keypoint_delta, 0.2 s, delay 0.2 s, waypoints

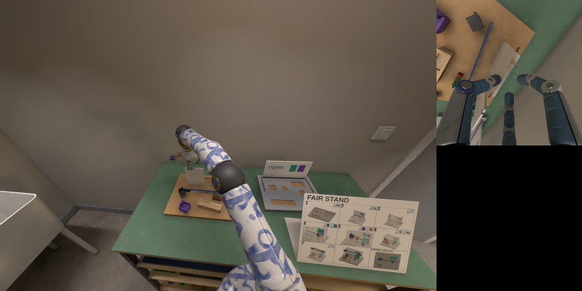R -144 570 616, 2 97 26, 10 -26 96, 33, tips 0 -25 147, 22 12 146, -21 12 146. Base. Camera 1622, 0 58 81, 100 0 0

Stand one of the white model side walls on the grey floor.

R501519498499501496500499505t500500500i500500500m500500500 B501500500
